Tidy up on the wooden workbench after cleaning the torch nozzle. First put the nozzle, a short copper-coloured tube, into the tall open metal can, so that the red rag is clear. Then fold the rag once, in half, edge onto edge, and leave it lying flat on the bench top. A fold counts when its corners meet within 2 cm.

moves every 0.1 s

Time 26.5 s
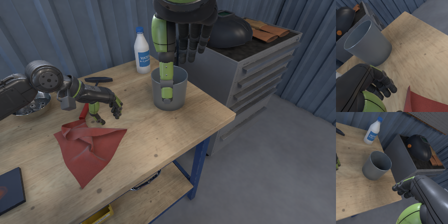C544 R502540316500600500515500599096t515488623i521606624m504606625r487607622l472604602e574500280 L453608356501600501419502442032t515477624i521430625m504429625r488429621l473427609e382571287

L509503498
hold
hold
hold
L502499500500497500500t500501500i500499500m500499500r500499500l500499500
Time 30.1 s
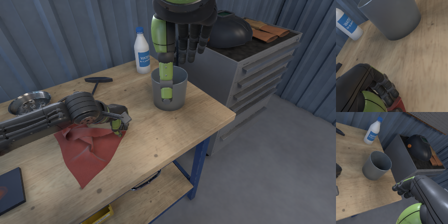C544 R502540317500600500515500599096t515488623i521606624m504606625r487607622l472604602e574500280 L459624357500600501472501404013t515472624i521440625m504448625r488448622l472447610e387579292

Lm500505500r500505500
Lt501491498i500504499m500502498r500499500l500497500
Lt503474491i499513496m501505496
Lt505460481i499521492m501508494l500497500
Lt505464480i499520491m501509495r500499500
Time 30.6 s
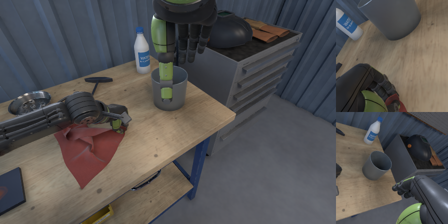C544 R502540316500600500515500599096t515488623i521606624m504606625r487607622l472604602e574500280 L459624357500600501472501404000t517458621i520444623m504453623r488449622l473447609e387579292

Lt504469482m501510495r500501500l500501500
L502499500t504469482i500519492r500502500l500502500
Lt505469482i503520492m502510496r500503500l500503500
L501498500t505470482i501522491m502509496r500503500l500503500
Li495523490
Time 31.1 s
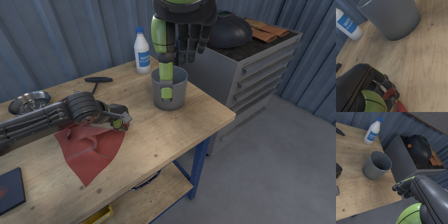C544 R502540316500600500515500599096t515488623i521606624m504606625r487607622l472604602e574500280 L460624357500600501472501404000t516449618i520442625m504457622r488451622l473450609e388579292

Lt505476485i500525489m501508496
L501499500t504475484r500501500l500501500
hold
hold
L500496498500501500500i498526488
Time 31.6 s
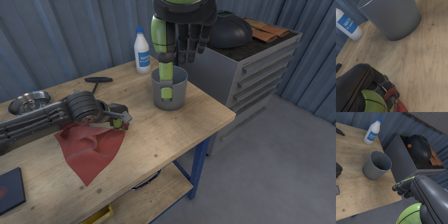C544 R502540317500600500515500599096t515488623i521606624m504606625r487607622l472604602e574500280 L460624358500600501472501404000t517449618i521442625m505457623r488453622l472451609e388579292

L499491496500502500500
L498485494501504500500
L496480492501507500500
L496479492501507499500
L497483494501505499500
